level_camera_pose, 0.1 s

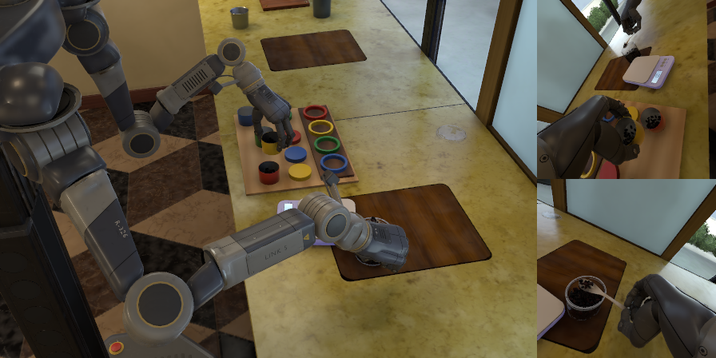R 181 809 734, 5 97 26, 99 -7 8, 0, tips 18 35 106, 19 54 108, 5 34 95, -10 42 59, -22 40 53. L -29 798 1119, 1 100 0, -81 1 59, 45, tips 15 -15 124, 24 -75 125, 6 -76 125, -10 -42 56, -22 -42 51. Base. Camera 887, -3 63 77, 100 5 0
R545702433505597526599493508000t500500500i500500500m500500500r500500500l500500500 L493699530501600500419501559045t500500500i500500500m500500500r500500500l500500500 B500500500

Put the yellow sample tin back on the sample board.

Rt500504498i501496498 L489704537500600500419500559031t501487498i500506499m500506499l501500500
